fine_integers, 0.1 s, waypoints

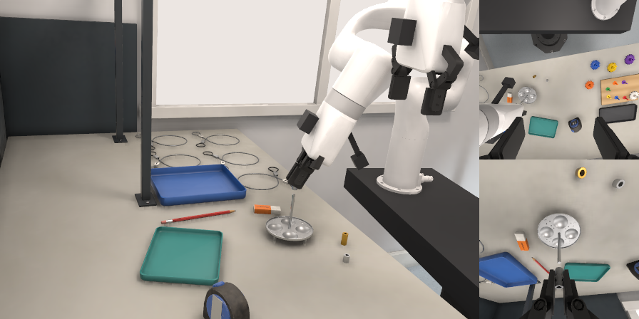R 477 -42 138, 42 -6 -91, 14 99 0, 11. L 370 128 336, 0 0 -100, 0 100 0, 89. Camera 789 765 474, -21 -91 -35, -98 20 8
47749,-4204,13819,1898,26982,-427,1078,37012,12782,33555,14,31415,-1,8900

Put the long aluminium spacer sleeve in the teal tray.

49906,-3628,13819,1903,27012,-448,50,37012,12793,33556,12,31415,-1,8900
